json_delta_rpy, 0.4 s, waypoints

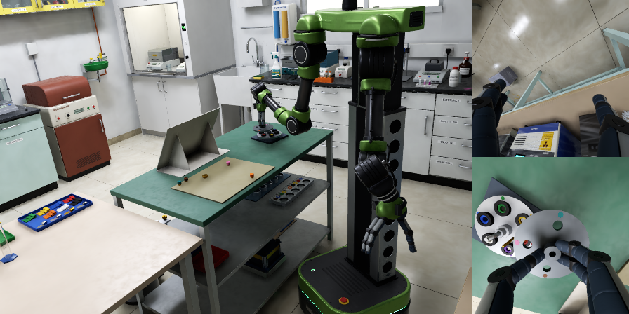R 129 -681 127, 0 0 -100, 53 85 1, 15, tips 0 -15 144, 12 16 147, -12 17 146. L 372 634 127, 25 28 -93, -95 23 -19, 126, tips 0 75 145, 12 -74 147, -12 -74 147. Base. Camera 1110 1389 848, -33 -87 -37, -92 39 -9

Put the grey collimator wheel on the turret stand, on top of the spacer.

{"right": {"position": {"x": -69.4, "y": -74.6, "z": 11.6}, "rotation": {"roll": 0.0, "pitch": 0.3, "yaw": -1.5}, "grip": 0.00, "thumb": {"thumb_x": 0.0, "thumb_y": 19.5, "thumb_z": -9.5}, "index": {"index_x": 0.0, "index_y": -15.2, "index_z": -6.2}, "middle": {"middle_x": 0.0, "middle_y": -14.9, "middle_z": -6.2}}, "left": {"position": {"x": -0.1, "y": -0.3, "z": 0.2}}, "base": {"forward": 0.0, "left": -0.1, "turn_left": 0.0}}
